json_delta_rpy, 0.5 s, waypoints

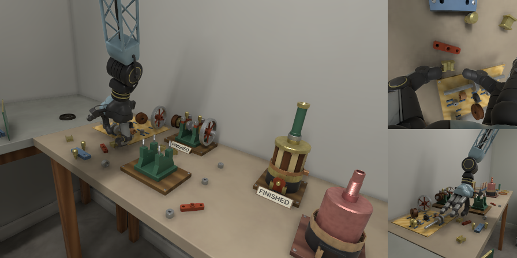R 657 94 896, 9 30 -95, 27 91 31, 40, tips 0 -33 158, 30 125 157, 0 31 160, -30 123 159. Base. Camera 68 -464 1253, 87 35 -36, 40 -91 9

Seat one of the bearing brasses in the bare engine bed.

{"arm": {"position": {"x": -0.9, "y": 0.2, "z": -12.2}, "grip": 0.27, "thumb": {"thumb_x": 0.0, "thumb_y": 0.0, "thumb_z": 0.1}, "index": {"index_x": 0.0, "index_y": 0.0, "index_z": -0.1}, "middle": {"middle_x": 0.0, "middle_y": 0.1, "middle_z": -0.1}, "ring": {"ring_x": 0.0, "ring_y": 2.4, "ring_z": -2.3}}, "base": {"forward": 0.1, "left": 0.0, "turn_left": 0.0}}
